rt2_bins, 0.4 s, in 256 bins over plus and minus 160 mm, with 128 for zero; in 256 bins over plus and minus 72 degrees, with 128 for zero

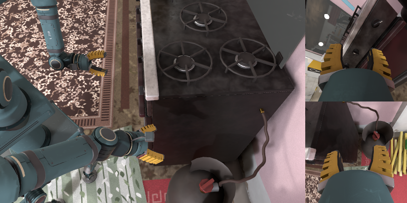R 305 -585 875, 68 -35 -65, -55 -82 -14, 67. L 455 -163 828, 61 -79 -4, -33 -21 -92, 58. Camera 84 -780 1551, 41 38 -83, 66 -75 -1

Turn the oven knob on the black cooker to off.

0 127 85 77 127 125 122 101 115 82 102 144 106 130 147
